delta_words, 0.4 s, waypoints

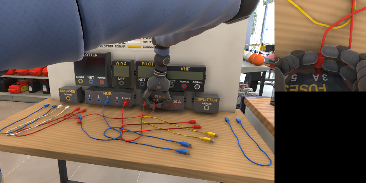R 94 375 996, -9 98 16, -98 -11 15, 7, tips 0 -16 158, 15 11 159, -15 15 160. Base. Camera 413, 0 28 96, 100 0 0

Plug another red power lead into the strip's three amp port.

R right 1 up 1 away 12 tipaway 0 close 7t500521485i500483490m500480489 B500500500
